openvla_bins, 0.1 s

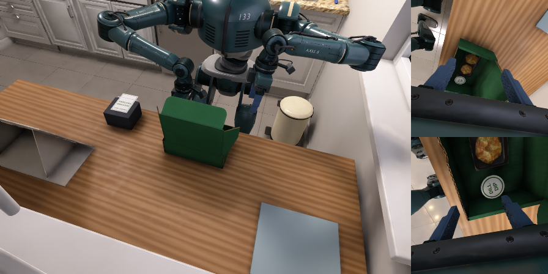R -89 -90 1024, -6 72 69, -29 65 -71, 75. L 163 -121 860, -17 73 66, -8 66 -75, 80. Base. Camera 1621, 3 -66 -75

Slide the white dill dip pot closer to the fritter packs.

125 137 126 131 129 127 174 128 128 128 128 128 128 186 128 128 128
